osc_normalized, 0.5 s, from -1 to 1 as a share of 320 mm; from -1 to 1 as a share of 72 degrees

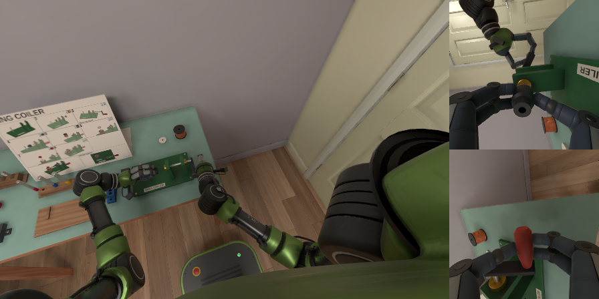R 475 -54 60, 56 -2 -83, -83 3 -56, 17, tips 0 -17 128, 12 17 130, -12 18 129. L 512 128 95, -1 -100 -1, 21 1 -98, 21, tips 0 20 129, 12 -19 131, -12 -18 130. Base. Camera 99 -22 792, 51 -17 -84, -32 -95 0

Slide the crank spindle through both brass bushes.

[-0.002, 0.036, 0.000, 0.000, 0.000, 0.000, 0.96, 0.000, 0.000, 0.000, 0.000, 0.000, 0.000, 0.000, 0.000, 0.000, 0.000, 0.000, 0.000, 0.000, 0.000, 0.000, 0.90, 0.000, 0.000, 0.000, 0.000, 0.000, 0.000, 0.000, 0.000, 0.000, 0.000, 0.000, 0.000]
